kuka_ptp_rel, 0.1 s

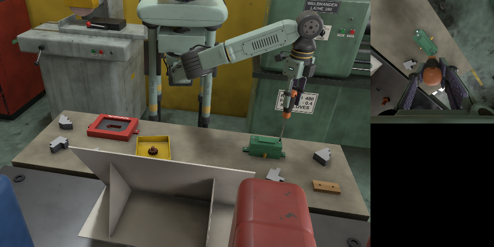R joints -4 117 -72 67 -70 115 -140, 627 365 1127, 0 0 -100, -64 77 0, 31. Torso joints 616. Base. Camera 1521 4 1594, -84 2 -54, 0 100 3

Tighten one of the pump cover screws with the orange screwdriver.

PTP_REL {A1 0.33, A2 0.11, A3 -0.69, A4 0.50, A5 0.49, A6 -0.70, A7 -2.52}
GRIP(21.8)
